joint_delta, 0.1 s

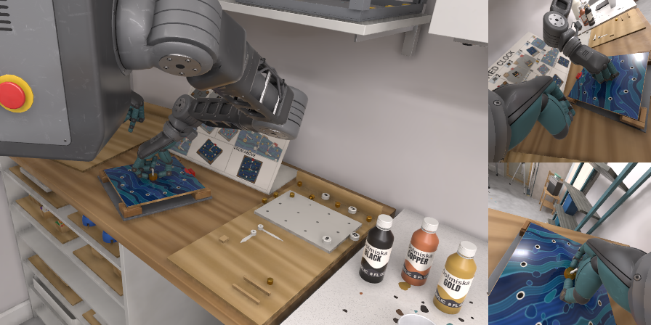R joints 47 36 -74 82 94 -60 -73, 467 -95 931, 0 0 -100, -24 97 0, 15, tips 17 26 106, 18 67 108, 6 44 74, -10 40 66. L joints 72 14 -90 52 114 -58 -70, 602 0 1024, 0 0 -100, 9 100 0, 0, tips 21 -44 80, 17 -48 124, 7 -44 74, -10 -40 66. Torso joints 622. Base. Camera -573 -341 1522, 89 -1 -45, 2 -100 6

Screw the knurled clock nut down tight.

R530442490419532376320499t500500500i500500500m500500500r500500500 L500500500501500500500500t500500500i500500501m500500500r500500501 B500500500
